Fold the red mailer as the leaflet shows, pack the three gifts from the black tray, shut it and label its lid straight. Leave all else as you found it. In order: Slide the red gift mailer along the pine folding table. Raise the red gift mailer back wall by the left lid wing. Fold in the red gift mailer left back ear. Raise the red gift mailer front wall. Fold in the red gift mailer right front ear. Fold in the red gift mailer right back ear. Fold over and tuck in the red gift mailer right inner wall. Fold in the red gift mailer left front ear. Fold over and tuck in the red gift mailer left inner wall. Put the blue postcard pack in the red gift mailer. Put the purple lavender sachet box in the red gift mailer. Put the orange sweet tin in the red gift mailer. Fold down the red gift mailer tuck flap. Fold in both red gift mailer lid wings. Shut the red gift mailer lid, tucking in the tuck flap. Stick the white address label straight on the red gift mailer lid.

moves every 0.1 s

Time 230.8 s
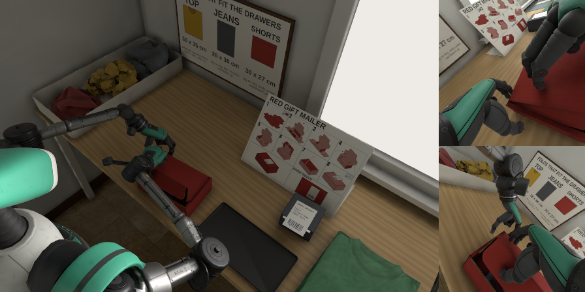C549 R445733429504598520520480596064t515506624i523584625m506584625r490540566l479539560e494708334 L445750457500597475402495480063t515492625i523413625m506415625r490460566l478461559e352689420

R502501500t498509500
R502507499502498499500t498509501 Li501504500
R503512497505497498500t498509501
R501516494509497498500 Li502504500
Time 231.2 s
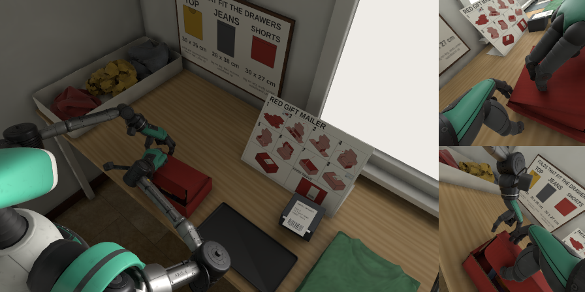C549 R445736429505597524517476595059t516510625i524584625m506584625r490540566l479539560e495709332 L445750457500597475402495480063t515492625i523414625m506415625r490460566l478461559e352689420

R500514492511499498500t497504500i500503500m500503500
R501509490t497496500i500509500m500508500
R504503489500500500500t497493500i500510500m500508500e508498491 Li501504500
R506499489497500500500t497493500
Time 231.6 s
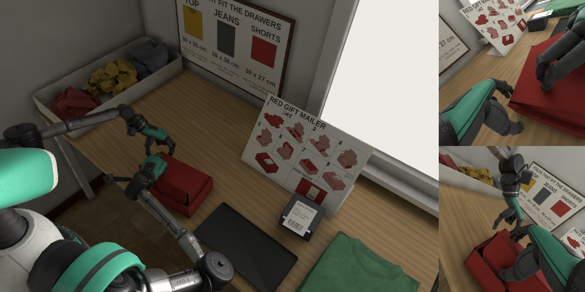C549 R446739425505595530517470594074t514504625i524594625m507592625r490540566l479539560e497712326 L445750457500597475402495480062t515492625i525415625m506415625r490460566l478461559e352689420

R507499490496500500500t498495500i500501500
R506498490495499501500i500498500
R506498489495499501500t502497499i500499500m500502500 Li499502500
R504503489496500501500 Li499500500
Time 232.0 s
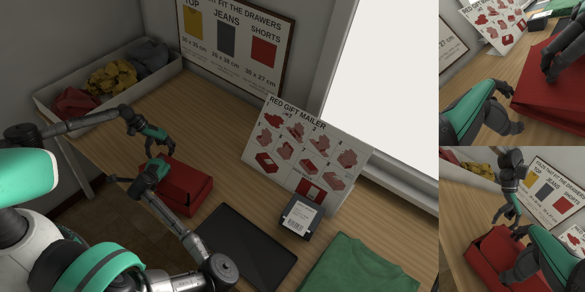C549 R449738420504597524516476596080t514500624i524596625m507594625r490540566l479539560e500710324 L445750457500597475402495481061t515492625i524418625m506415625r490460566l478461559e352689420

R501510489497500501500t502499500i500498501 Li499498500
R500516491
R499519494i499495501m500498500 Li500498500
R498520496i499494501m499497501
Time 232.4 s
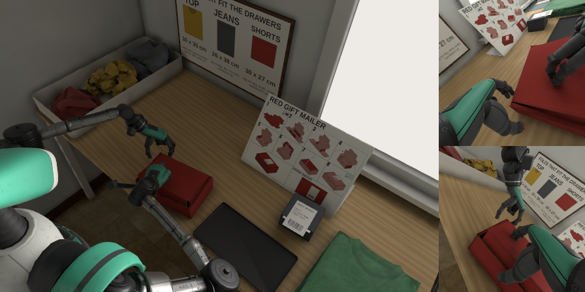C549 R448744418504597523516477596082t515499625i524596625m507597625r490540566l479539560e500711321 L445750457500597475402495481062t515492624i524415625m506415625r490460566l478461559e352690420

R499518497m499496501
R499512498
R500503499i500498500 L500497501
R500484500i500501500m500496500 L497483508500498500500
